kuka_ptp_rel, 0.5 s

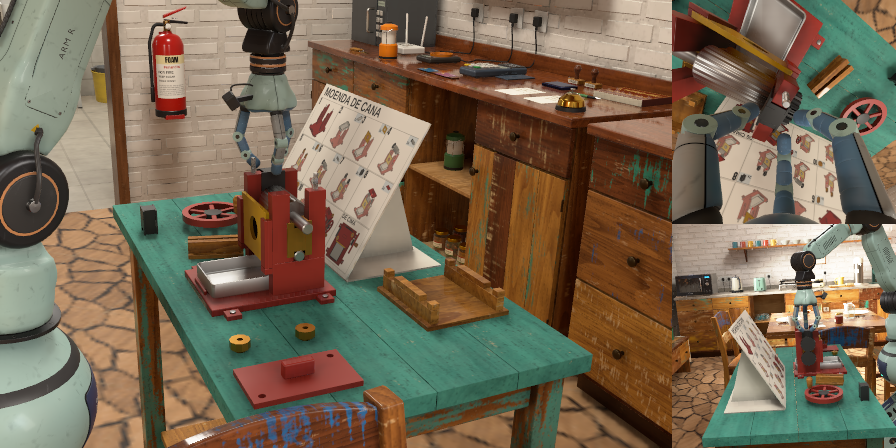R joints -31 10 102 -5 59 -58, 381 225 195, 0 1 -100, -2 100 1, 39, tips 0 -40 146, 18 10 147, -18 11 146. Torso joints 206. Base. Camera -23 -994 540, 38 86 -34, 92 -39 2

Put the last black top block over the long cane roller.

PTP_REL {A1 -11.65, A2 -0.75, A3 -5.18, A4 -1.28, A5 7.07, A6 36.93}
GRIP(38.7)
